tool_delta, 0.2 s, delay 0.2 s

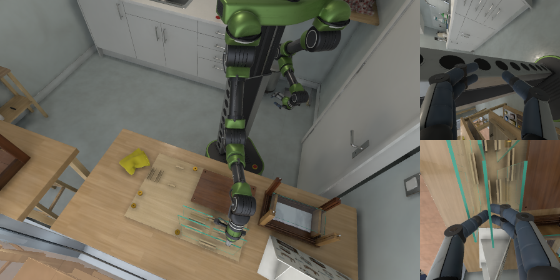R 151 1023 181, 0 100 2, 33 -2 94, 0, tips 0 -8 144, 12 7 146, -12 7 146. L 516 1085 1068, -48 50 72, 45 84 -29, 41, tips 0 30 146, 12 -29 146, -12 -29 147. Base. Camera 2038, 5 83 55, 100 -6 0

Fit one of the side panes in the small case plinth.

R500500482492500500500t500524486i500480489m500479489 L500500500500500500499t500500500i500500500m500500500 B500500500
